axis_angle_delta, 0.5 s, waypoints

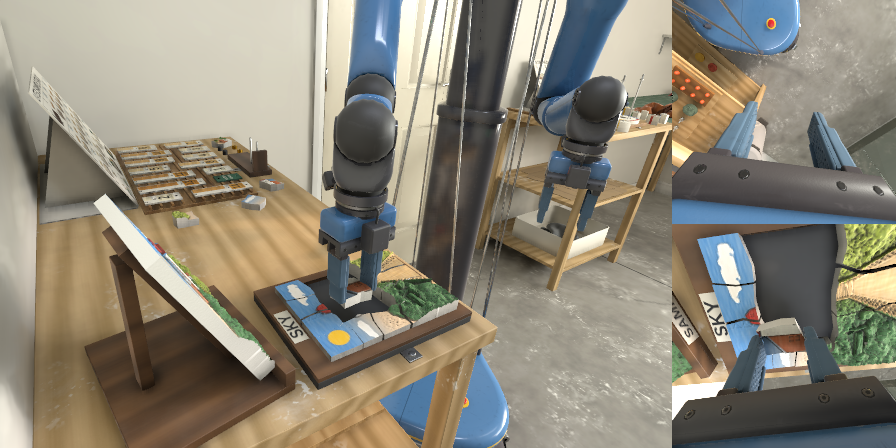R 589 -44 72, 0 0 -100, -87 50 0, 45. L 219 235 91, 0 0 -100, 0 100 0, 60. Base. Camera 1062 122 416, -83 -35 -44, -41 91 5

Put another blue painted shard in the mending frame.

right position: -0.3 0.1 -2.2; rotation: -0.50 -0.87 0.01 5.4; gripper: 3.6
left position: 0.0 0.0 0.0; rotation: 0.73 -0.40 0.56 0.5
base: 0.0 0.1 0.0
